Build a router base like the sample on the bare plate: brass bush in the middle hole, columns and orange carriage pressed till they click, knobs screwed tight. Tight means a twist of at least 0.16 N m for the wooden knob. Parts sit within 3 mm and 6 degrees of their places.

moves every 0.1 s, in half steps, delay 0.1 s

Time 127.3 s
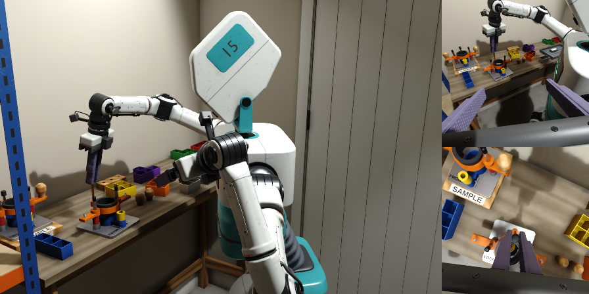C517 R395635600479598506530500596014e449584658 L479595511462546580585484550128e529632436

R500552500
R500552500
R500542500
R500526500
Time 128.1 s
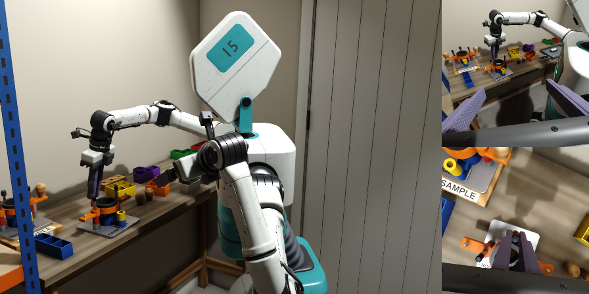C517 R395648600479598506530500596014e448590660 L479595511462546580585484550128e529632436

hold
hold
hold
hold
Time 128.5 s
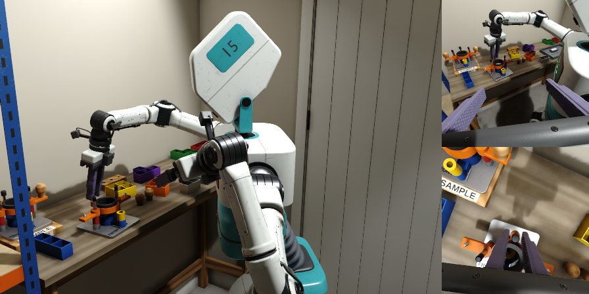C517 R395648600479598506530500596026e448590660 L479595511462546580585484550128e529632436

hold
hold
R500480500
R502458500
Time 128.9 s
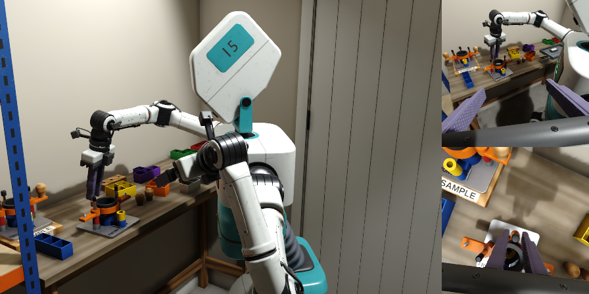C517 R395648600479598506530500596026e448590660 L479595511462546580585484550128e529632436

R507436506500494498500
R516430518501486496524
R534444539501472494500
R553468557502458490500
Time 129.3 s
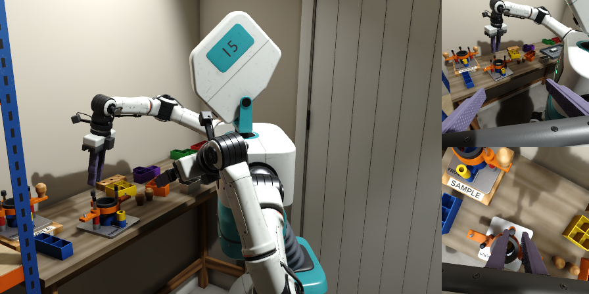C517 R398634603480598505522500598026e450585661 L479595511462546580585484550128e529632436

R566492572503446486500e544504576
R574510580504438484500e553516584
R579518586504434482500
R579524586504436482500
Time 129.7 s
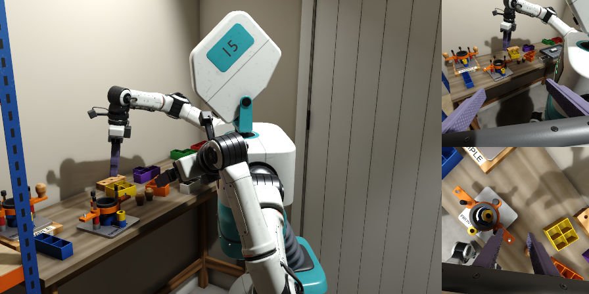C517 R413633619489599500480497598050e459586676 L479595511462546580585484550128e528632436

R570540573504444484500
R556560560503454488500
R536576539502470490500
R518582520501486494500
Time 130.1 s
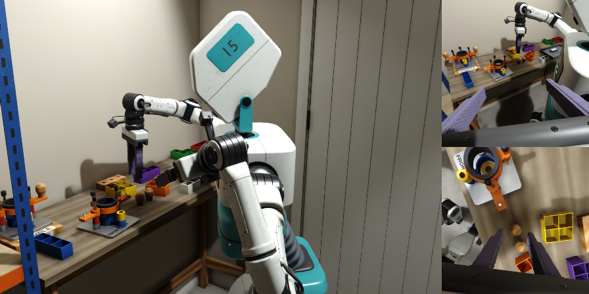C517 R426643634498600500444499583050e471594691 L479595511462546580585484550128e529632436

R507568506
R502546500
R500522500500500500500
hold
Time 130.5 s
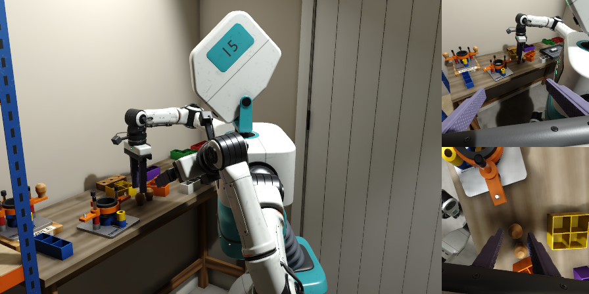C517 R428656635500600500441500580050e474600694 L479595511462546580585484550128e529632436

R498500500
hold
R500502500
R500518500
R500536500
R500542500
